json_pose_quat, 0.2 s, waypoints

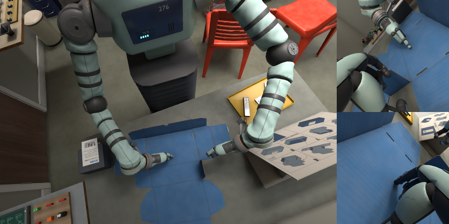R 452 -125 11, 1 1 -100, 8 100 1, 61, tips 13 -12 102, 13 87 104, 5 37 63. L 495 108 79, 4 -19 -98, -11 97 -20, 28, tips 14 -11 90, 13 -68 91, 5 -37 62. Base. Camera 555 -33 803, -38 -1 -93, 25 96 -11
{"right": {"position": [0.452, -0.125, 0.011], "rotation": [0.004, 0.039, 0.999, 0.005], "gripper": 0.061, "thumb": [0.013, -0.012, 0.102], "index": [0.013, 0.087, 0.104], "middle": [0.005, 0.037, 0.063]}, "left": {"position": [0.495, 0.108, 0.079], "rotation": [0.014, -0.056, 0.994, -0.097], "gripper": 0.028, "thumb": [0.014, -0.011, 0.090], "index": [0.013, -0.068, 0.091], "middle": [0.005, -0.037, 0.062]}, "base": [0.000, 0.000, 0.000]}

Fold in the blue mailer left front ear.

{"right": {"position": [0.451, -0.127, -0.005], "rotation": [0.001, 0.040, 0.999, 0.000], "gripper": 0.046, "thumb": [0.012, -0.004, 0.103], "index": [0.014, 0.074, 0.107], "middle": [0.005, 0.036, 0.063]}, "left": {"position": [0.470, 0.147, 0.062], "rotation": [0.003, -0.009, 0.997, -0.079], "thumb": [0.013, -0.011, 0.090], "index": [0.013, -0.067, 0.091], "middle": [0.005, -0.037, 0.063]}}
